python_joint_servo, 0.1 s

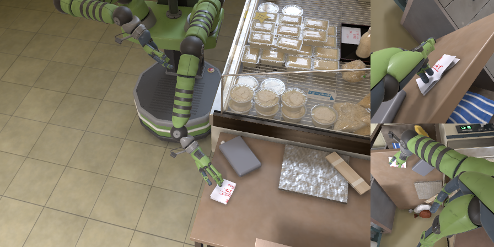R joints 16 59 80 94 112 -42 27, 664 175 1137, 57 82 2, -27 21 -94, 38, tips 16 3 146, 16 79 144, 7 33 81. L joints -5 81 -21 58 -90 52 123, 844 380 627, 15 42 -89, -54 -72 -43, 0, tips 63 -122 85, 23 -110 143, 8 -99 144. Torso joints 371. Camera 1735 566 2183, -59 -19 -79, -23 97 -6
right.servo_j([0.283, 1.026, 1.390, 1.634, 1.955, -0.728, 0.478])
right.gripper.move(0.038)
right.move_thumb(0.016, 0.003, 0.146)
right.move_index(0.016, 0.079, 0.144)
right.move_middle(0.007, 0.033, 0.081)
left.servo_j([-0.091, 1.415, -0.359, 1.010, -1.577, 0.900, 2.149])
left.gripper.move(0.000)
left.move_thumb(0.063, -0.122, 0.085)
left.move_index(0.023, -0.110, 0.143)
left.move_middle(0.008, -0.099, 0.144)
torso.move(0.371)

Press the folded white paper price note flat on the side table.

right.servo_j([0.284, 1.026, 1.390, 1.637, 1.953, -0.726, 0.479])
right.gripper.move(0.039)
right.move_thumb(0.015, 0.002, 0.146)
left.servo_j([-0.076, 1.352, -0.338, 1.054, -1.592, 0.898, 2.129])
left.move_thumb(0.062, -0.122, 0.085)
left.move_middle(0.007, -0.102, 0.144)
torso.move(0.372)
